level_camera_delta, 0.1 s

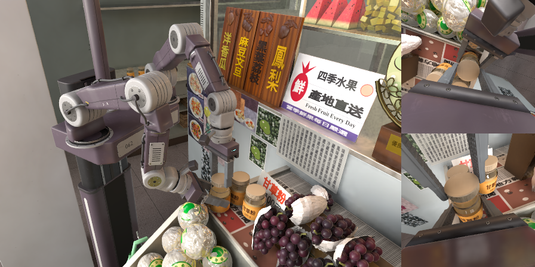R 68 649 760, 78 56 29, 34 0 -94, 71. L 68 573 759, 3 100 -3, -58 4 81, 59. Camera 699, 0 47 88, 100 0 0

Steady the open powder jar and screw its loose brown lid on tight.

R500500500500500500490 L499501502501497500490
